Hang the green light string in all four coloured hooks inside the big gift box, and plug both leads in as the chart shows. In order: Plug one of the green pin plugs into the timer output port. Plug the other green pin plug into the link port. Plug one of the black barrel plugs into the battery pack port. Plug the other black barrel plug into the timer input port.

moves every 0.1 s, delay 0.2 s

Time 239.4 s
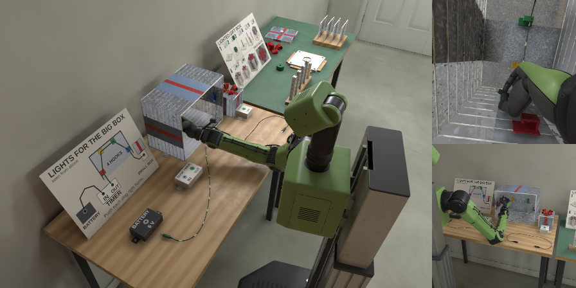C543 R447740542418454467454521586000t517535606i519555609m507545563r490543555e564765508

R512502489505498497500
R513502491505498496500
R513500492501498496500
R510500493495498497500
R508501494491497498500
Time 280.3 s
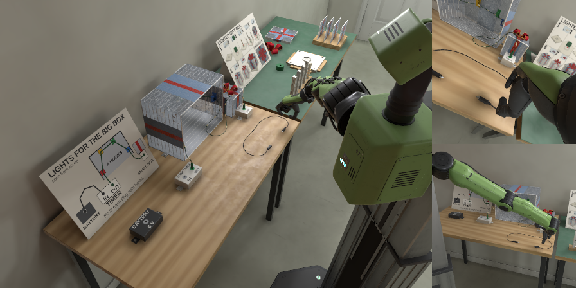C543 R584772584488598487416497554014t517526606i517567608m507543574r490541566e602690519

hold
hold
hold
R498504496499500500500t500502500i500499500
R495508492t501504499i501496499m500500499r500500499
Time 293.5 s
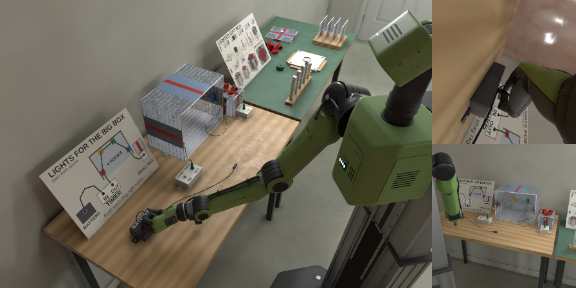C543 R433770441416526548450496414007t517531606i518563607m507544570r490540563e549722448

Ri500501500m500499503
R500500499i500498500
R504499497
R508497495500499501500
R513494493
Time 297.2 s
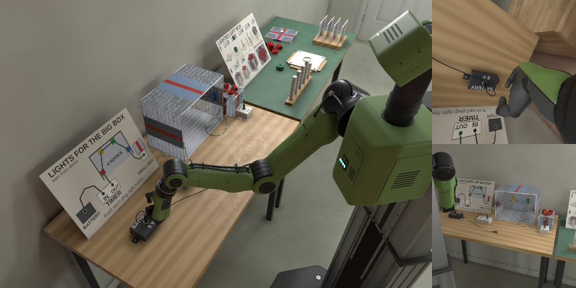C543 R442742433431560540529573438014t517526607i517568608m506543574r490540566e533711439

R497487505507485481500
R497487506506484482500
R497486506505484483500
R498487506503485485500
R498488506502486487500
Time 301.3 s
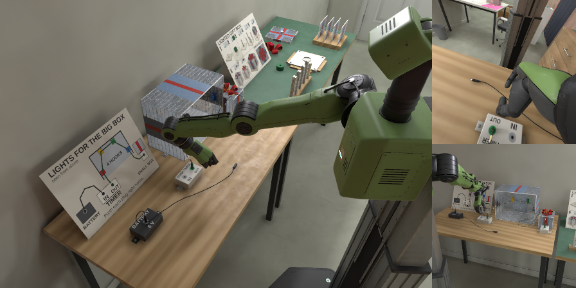C543 R493758500514593534583507445014t517526607i517568608m506543574r490540566e525684475

R536529512499498493500
R531525509499498494500
R524519506499498496500
R516514504499498497500
R508507502
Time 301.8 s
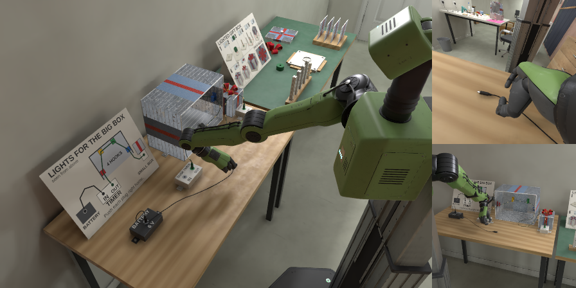C543 R511772506525591533585496448014t517526607i517568608m506543574r490540566e534696479

R503502501
hold
hold
R499500499
R499504499e500504500
R500508499e500509500
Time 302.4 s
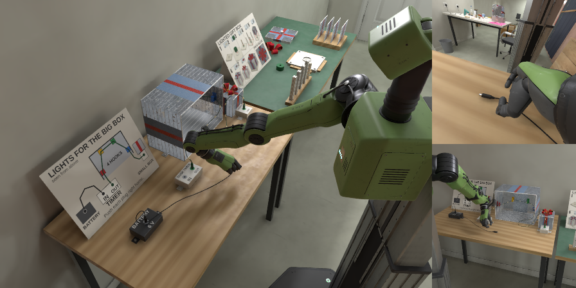C543 R513773507525591533586495449014t517526607i517568608m506543574r490540566e535697479

R500510500e501511500
hold
hold
hold
hold
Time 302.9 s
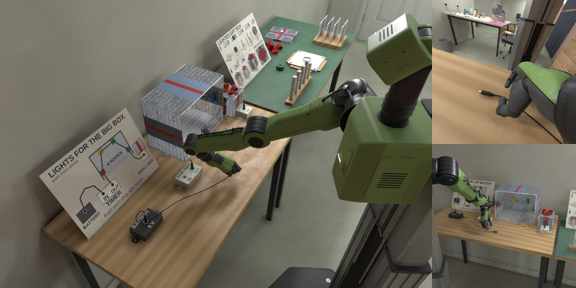C543 R513777507525591533586494449014t517526607i517568608m506543574r490540566e535701479

hold
R503504505500498501500t500502500i500498500
R507508510499496501500t500503499i500498499r500500499
R511511514498495501500t500502500i500498500r500501500
R511511515499495502500t500502499i500498499r500500499
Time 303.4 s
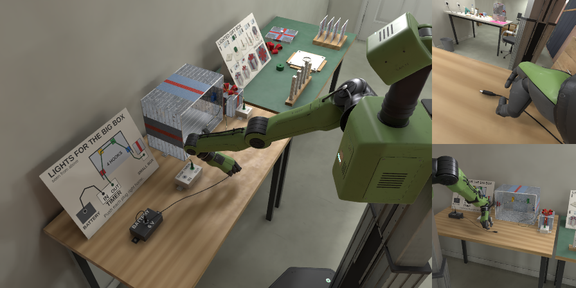C543 R515778508524592533587495451012t517528606i517567608m506543574r490540566e537703480

R509511514500495502500t500503499i500496499m500500497r500500498
R504510510500497503500t500499500i500499500m500501500r500499500
R503508506m500500501r500500501
R504506502t500498501
R503504501
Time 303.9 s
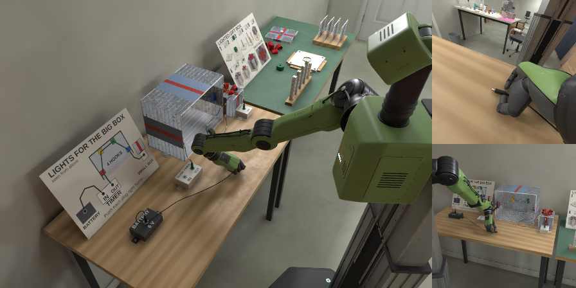C543 R518784515518593533590498457010t517529606i518565607m506544573r490540565e542706482

hold
hold
Rt500504500i500496500
Rt500505500
Ri500495500
Ri501495500
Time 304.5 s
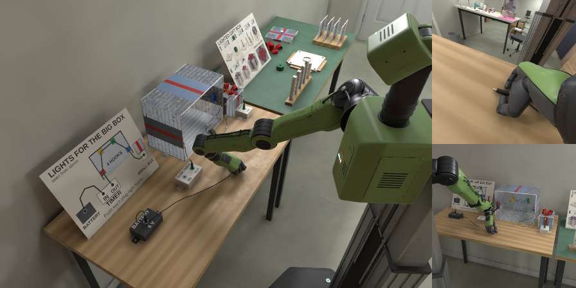C543 R519785515518593533590498457009t518530606i518564608m506543574r490540566e542706482

Ri501495500
Rt500501500i501495500
Rt500502500i501495500
Rt500499500i500499499
Rt500502499i500498498m500500499r500500499
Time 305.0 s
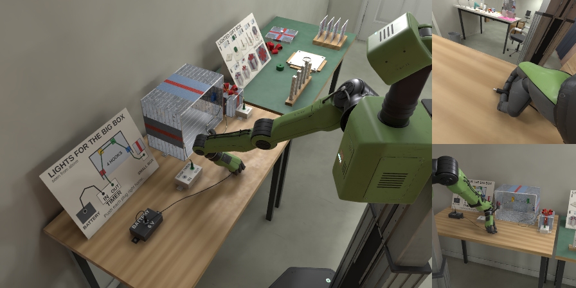C543 R519785515518593533590498457002t518533606i519557608m506543574r490540566e542706482

Ri500498498m500500497r500500497
R500500499t500504499i500497499
R499497498500500499500i500496499m500500497r500500497
R499494498m500500497r500500497
R499492497499501498500m500500497
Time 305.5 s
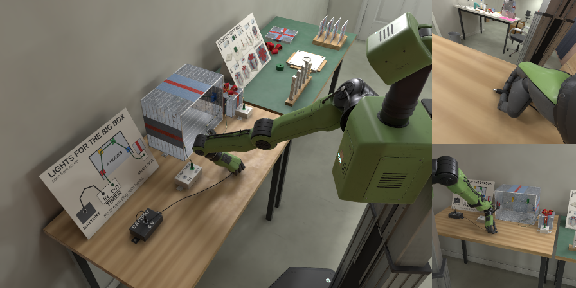C543 R519785515518593533590498457001t518534606i519557608m506543571r490540563e542706482

R499492497499501498500m500500497r500501498
R496490497499501498500m500501498r500501498
R494490496499502499500
R492487495498503498500
R493486494498504497500
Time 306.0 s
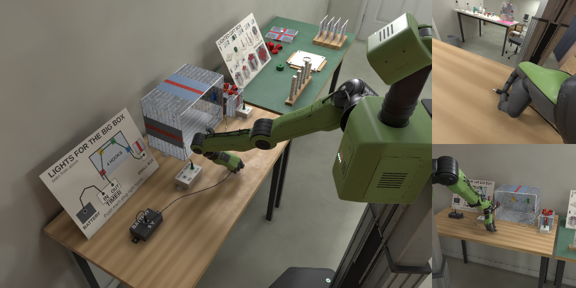C543 R518780513522592531589494455001t518534606i519556608m506544567r490541560e540704482

R495486494498503497500
R497489495498502497500
R499494497
R500497499
hold
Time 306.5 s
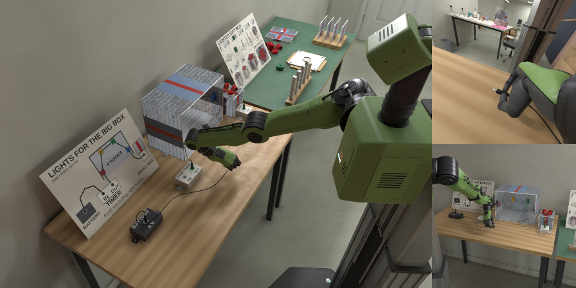C543 R515774511527592527587489451001t518534606i519556608m506544567r490541559e533697482

hold
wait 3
R500501500
hold
R500500500
hold
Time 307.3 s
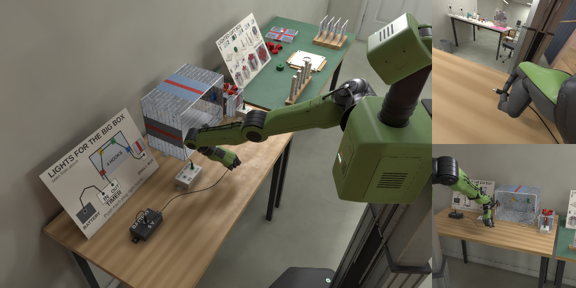C543 R515774510527592527587488451001t518534606i519556608m506544567r490541559e534697482

hold
R499500501503502501500t500505498i501496498
R497501503507505502500t501508496i502493496m500500499r500501499
R496501506512507504500t501509495i502492495m500500497r500501498
R494501508515509505500t501510495i502491495
R494500509518512507500i501491495m500500497r500501498
R493498510519513508500m500501498
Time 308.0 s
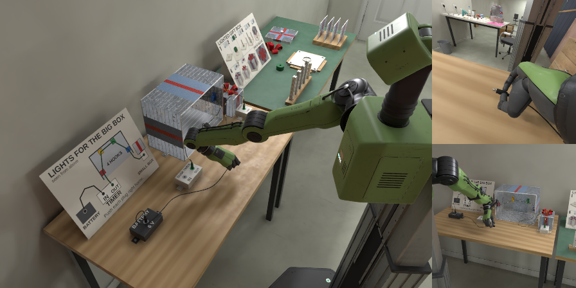C543 R514774513526589537583499444000t518535606i520556608m506544565r490542558e536700482

R493496509519514509500
R492494509519514511500
R492492510519514512500
R492489510518514513500
R492487509517514514500
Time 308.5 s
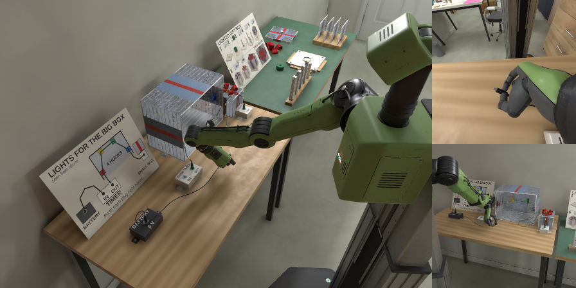C543 R510772519524576560564534431000t518535606i520556608m506545563r490543556e543707483

R493487507516514514500
R492486506515514516500t501511494i501489493
R492485505514513518500t501513493i501487492
R492485503513512519500t502515492i502485491
R492486501512511520500t503517490i503484489
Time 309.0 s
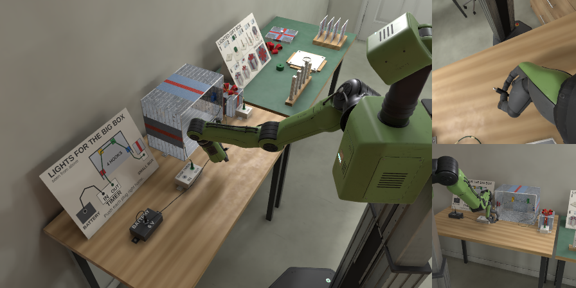C543 R505764523523562575531568434000t518536606i519556608m506545563r490543556e552713485

R491487499511510521500t502518489i503482487
R491488496509509523500t503519488i504481486r500500499
R490488493507507524500
R490489491506504524500
R489491488504502525500t502517490i504483488
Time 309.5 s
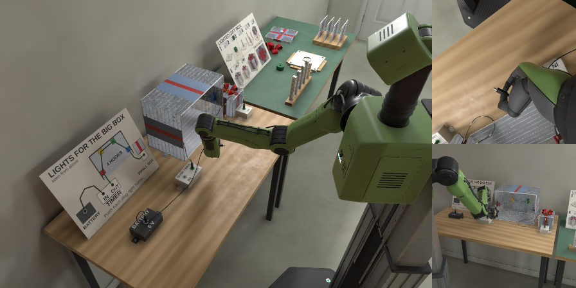C543 R500757523515554583488584447000t518536606i519556609m506545563r490543556e562719486

R488493484502500526500t502518489i504482487
R486494480500498526500t502519488i504481486
R485496478499495525500
R484499476498493525500
R483501474497492525500
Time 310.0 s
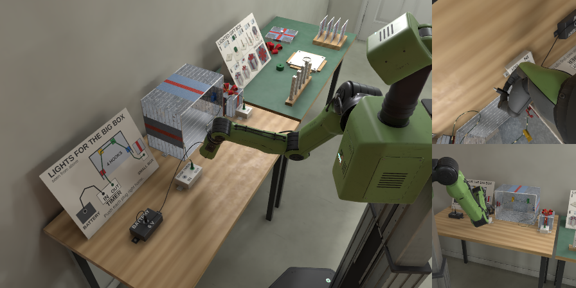C543 R492752515491552585450571451000t518536606i519556609m506545563r490543555e576725485

R481503473496491524500
R479505473496491523500
R480507476496492522500
R480508479496493521500
R480509482496494520500
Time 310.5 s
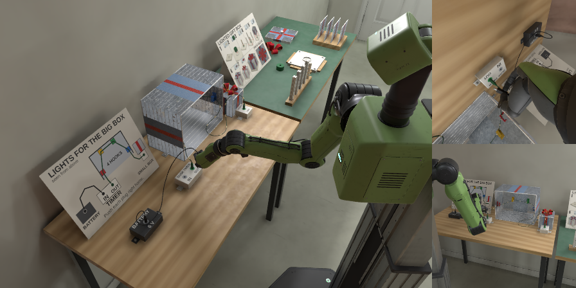C543 R481753501457546578433541439000t518536606i519556609m506545563r490543555e588730479

R480510486496495519500
R481511491497495518500
R483511497499496517500
R486510500499497514500
R489508501499498511500
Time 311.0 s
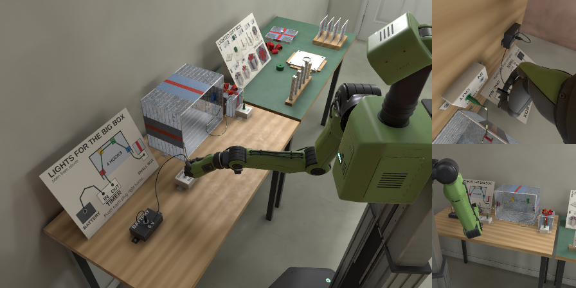C543 R469757494436532570429512430000t518536606i519556609m506545563r490543555e589731474

R493505502500498508500t502515492i503484489
R496503502500499505500t501510495i502488492m500500499r500501499
R498501501t501508496i502490493
R499500500500500501500
Rr500500501
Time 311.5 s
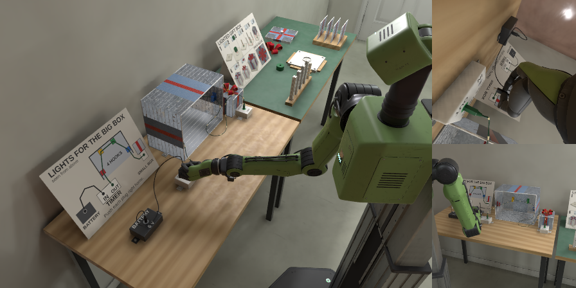C543 R465760495430522568430500428000t518536606i520556609m506545562r490544555e586731473

hold
hold
hold
hold
hold
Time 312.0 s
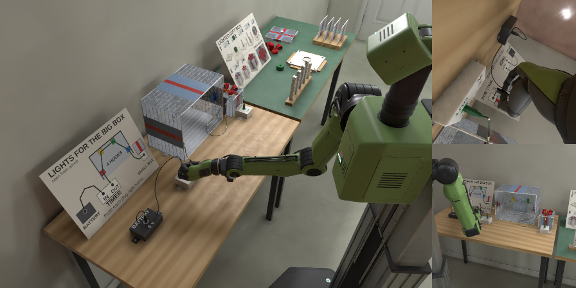C543 R465760495430521568431500428000t518536606i521556609m506545562r490544556e586731473

hold
hold
hold
hold
R500500500
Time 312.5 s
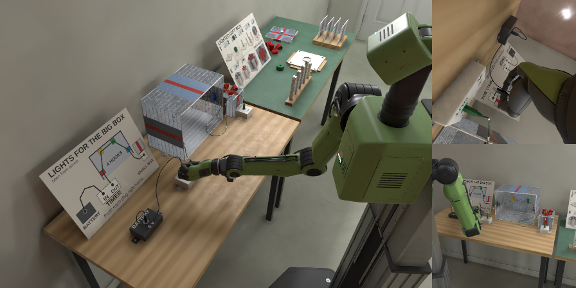C543 R465760495430521568431500428000t518536606i521555608m506545562r490544556e586731473

hold
hold
hold
R500503500499500501500
R499507501499500503500
R499510501499500504500
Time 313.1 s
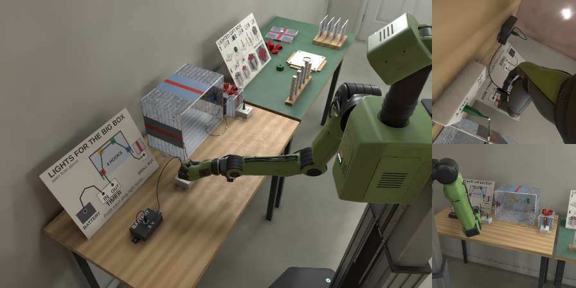C543 R465760495430521568431499428000t518536606i521555608m506545562r490544556e586731473

R499511501498500504500
R499510500
R500509500
R500508500
R501508500500500500500
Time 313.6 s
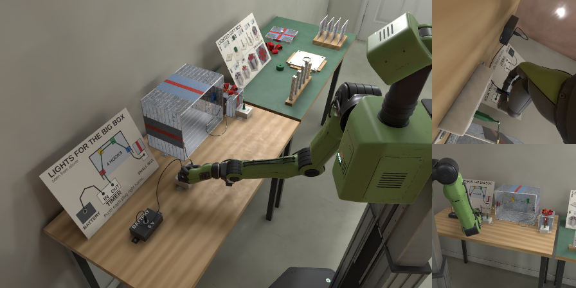C543 R464765496428519567431494428000t518535606i521555608m506545562r490544556e583731472

R500506499
R500505499t502509496m500500501r500499500
R500503500
R500503500t503511494i501489492
Rt503513493i501487491
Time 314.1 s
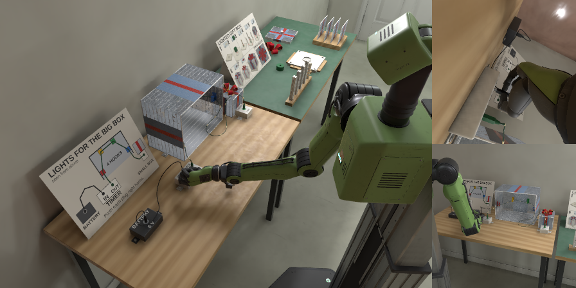C543 R464768496428519567431494428000t518535606i521555608m506545563r490543556e582731472

Rt503515491i502486490
Rt504518490i504484489
R500501499499500498500t504520488i504482487
R500502499498501496500
R501503499498501495500
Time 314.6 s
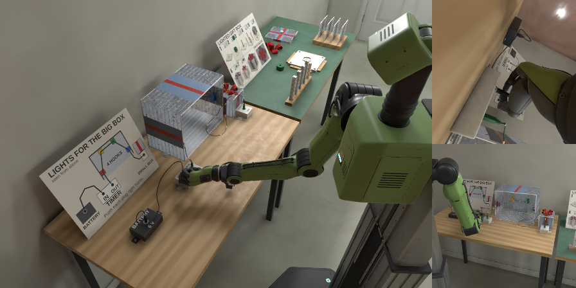C543 R464768496429520567431495428000t518535606i519555608m506545563r490543556e582731472

R502505499498501495500
R502508500
R502510500499501498500
R502513500
R502514500
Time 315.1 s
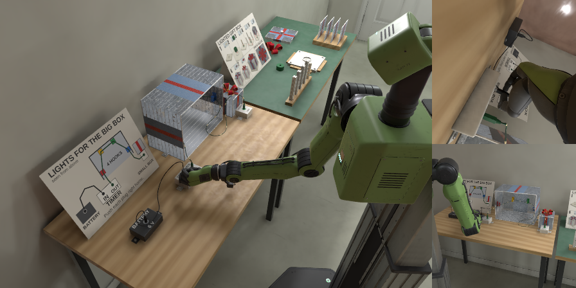C543 R465769496431525568430497429000t518535606i519555608m506545563r490543556e583731472

R503513500
R502511501
hold
hold
R502511501498501497500
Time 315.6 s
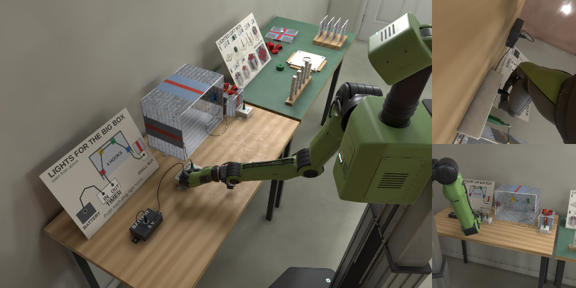C543 R465771496431525568429496429000t517536606i519555609m506545563r490543556e582731472

R502513501
R502513501498501497500
Rt503519488
hold
hold
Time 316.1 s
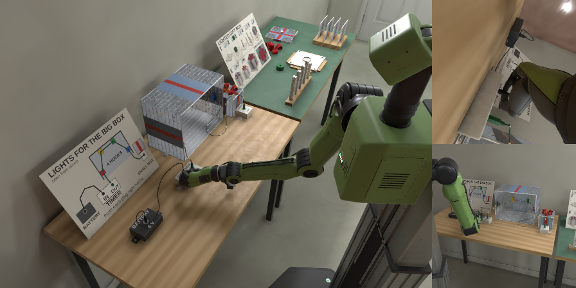C543 R465771496432527568429496430000t516536606i519556609m506545563r490543556e582731472

hold
hold
R501504501500500499500
R500498500500500500500t504514492i503485490
R500497500t501505498i501494497
Rt499499500i499501500
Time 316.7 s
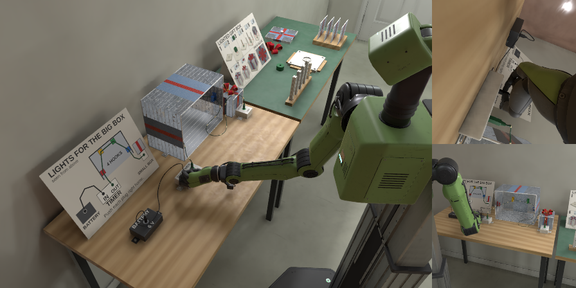C543 R465771496432528568429496430000t515536606i519556609m506545563r490543556e582731472

Rt499498500i499502500
Rt499496501i500504500
Rt499495501i499505500
Rt500491501i499511499m500499505r500498504
Rt502494501i499508499m500498507r500499505
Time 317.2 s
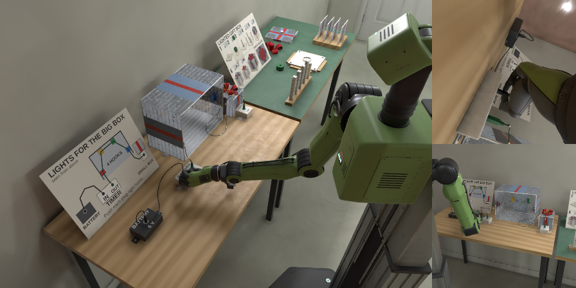C543 R465770496432527568429496430004t515533607i518559609m506545563r490543556e583731472

Rt502497499m500498507r500499505
Rt502500499m500500506r500499506
R501500499m500500505r500499505
R505498495500499501500r500499504
R511496489500498502500
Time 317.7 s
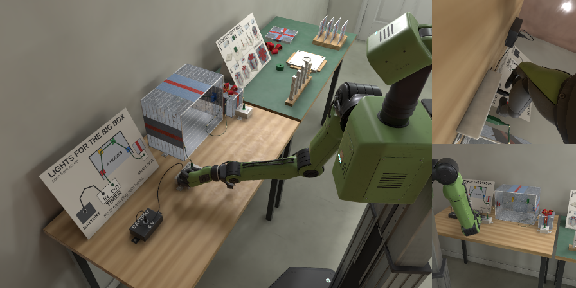C543 R465770496432527568429496430013t517527606i517568608m506543572r490541563e583731472

R516492484500498502500
R519487482500497502500
R520481480500497502500
R521476480500497502500t500496500i500504499
R521472480500498502500t499490501i499512500
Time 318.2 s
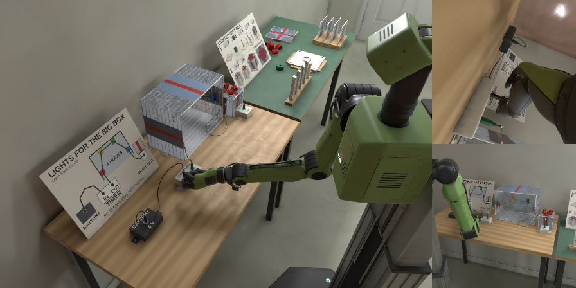C543 R472766488428526565432494427013t517527606i517568608m506543574r490540566e594733469

R520470480500498502500t497486508i498516508
R518469481500498502500t497487508
R516469483500499502500t498492506
R512475488t500495503
R509482492500499501500
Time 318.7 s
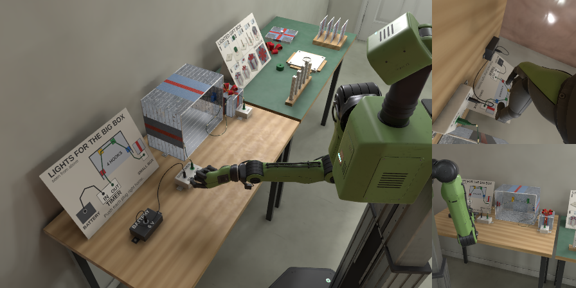C543 R483750478425523562435492425036t514513614i515584616m506543574r490540566e608733465

R505490496
R502496498
hold
hold
hold
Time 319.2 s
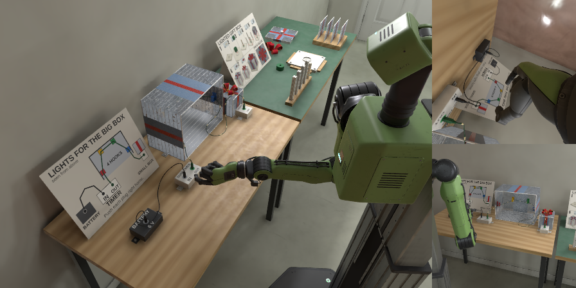C543 R486743475424523562435491424040t515509616i515584616m506543574r490540566e610733464

hold
hold
R499500500
hold
hold
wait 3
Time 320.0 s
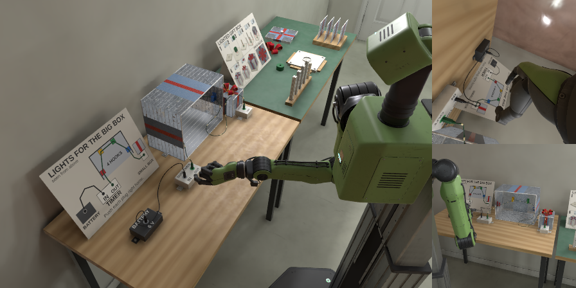C543 R486743475424522562435491424040t515509616i515584616m506543574r490540566e610733464

hold
hold
hold
hold
hold
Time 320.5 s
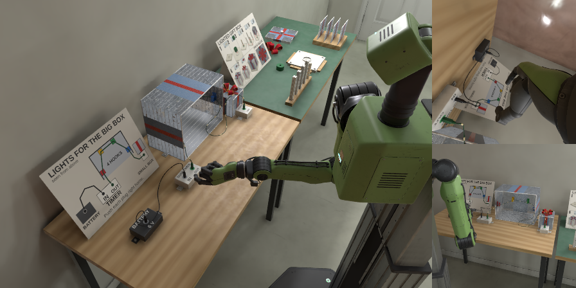C543 R486743475424522562435491424040t515509616i515584616m506543574r490540566e610733464

done
